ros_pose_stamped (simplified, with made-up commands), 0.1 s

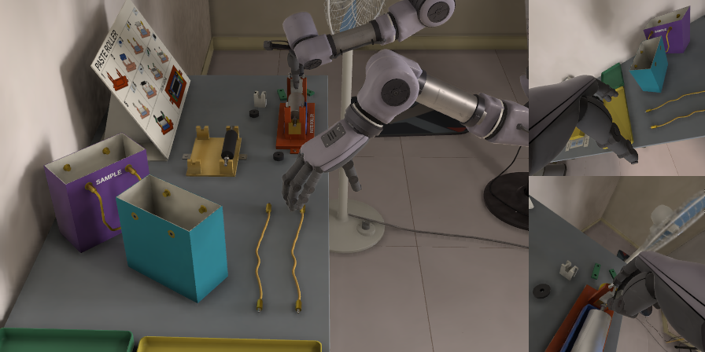R 272 -430 97, 1 -2 -100, -29 -96 2, 15, tips 15 31 124, 22 60 125, 5 62 125, -12 42 56, -28 40 51. L 400 320 287, 0 0 -100, -100 0 0, 96, tips 15 12 123, 26 -105 124, 5 -106 125, -16 -106 122, -40 -102 103. Base. Camera 673 1323 1041, -14 -81 -57, -98 19 -3
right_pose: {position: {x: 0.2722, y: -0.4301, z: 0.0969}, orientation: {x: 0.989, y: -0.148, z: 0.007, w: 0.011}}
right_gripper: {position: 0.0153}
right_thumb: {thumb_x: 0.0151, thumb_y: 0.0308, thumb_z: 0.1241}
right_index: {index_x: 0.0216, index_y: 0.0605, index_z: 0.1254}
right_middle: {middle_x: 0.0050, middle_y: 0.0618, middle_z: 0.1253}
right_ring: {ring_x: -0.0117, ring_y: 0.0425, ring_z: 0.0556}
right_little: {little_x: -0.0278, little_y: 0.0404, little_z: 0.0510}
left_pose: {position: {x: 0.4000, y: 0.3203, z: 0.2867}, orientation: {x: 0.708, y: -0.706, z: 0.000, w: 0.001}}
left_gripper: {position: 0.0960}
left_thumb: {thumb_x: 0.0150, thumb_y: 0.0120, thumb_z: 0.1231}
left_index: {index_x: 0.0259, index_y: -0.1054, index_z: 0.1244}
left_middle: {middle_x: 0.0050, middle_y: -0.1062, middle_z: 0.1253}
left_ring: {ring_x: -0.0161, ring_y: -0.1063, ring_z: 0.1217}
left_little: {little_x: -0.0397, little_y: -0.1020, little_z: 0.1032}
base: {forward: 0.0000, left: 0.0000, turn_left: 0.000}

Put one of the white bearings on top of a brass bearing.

right_pose: {position: {x: 0.2724, y: -0.4298, z: 0.0969}, orientation: {x: 0.989, y: -0.148, z: 0.007, w: 0.011}}
right_gripper: {position: 0.0165}
right_thumb: {thumb_x: 0.0151, thumb_y: 0.0298, thumb_z: 0.1241}
right_index: {index_x: 0.0216, index_y: 0.0612, index_z: 0.1254}
right_middle: {middle_x: 0.0050, middle_y: 0.0627, middle_z: 0.1252}
right_ring: {ring_x: -0.0116, ring_y: 0.0421, ring_z: 0.0562}
right_little: {little_x: -0.0276, little_y: 0.0405, little_z: 0.0510}
left_pose: {position: {x: 0.4000, y: 0.3204, z: 0.2868}, orientation: {x: 0.708, y: -0.706, z: 0.000, w: 0.001}}
base: {forward: 0.0002, left: 0.0001, turn_left: 0.000}
